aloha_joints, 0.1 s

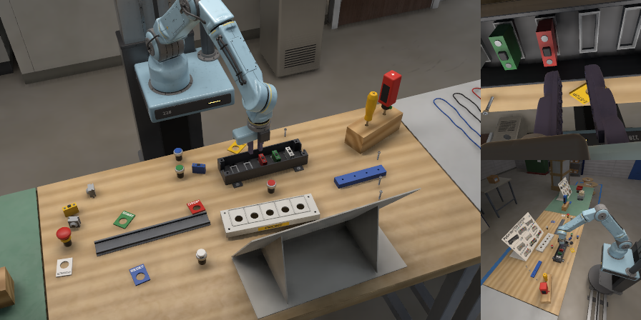R joints -13 40 4 91 -19 59 -3, 594 153 81, -2 0 -100, 11 -99 0, 20. Torso joints 507. Base. Camera 1671 -258 1170, -67 22 -70, 33 94 -2
[-0.226, 0.696, 0.077, 1.589, -0.334, 1.026, -0.058, 0.28, 0.507, 0.000, 0.000, 0.000]

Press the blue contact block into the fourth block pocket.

[-0.111, 0.651, 0.144, 1.674, -0.370, 0.986, -0.307, 0.39, 0.507, 0.000, 0.000, 0.000]
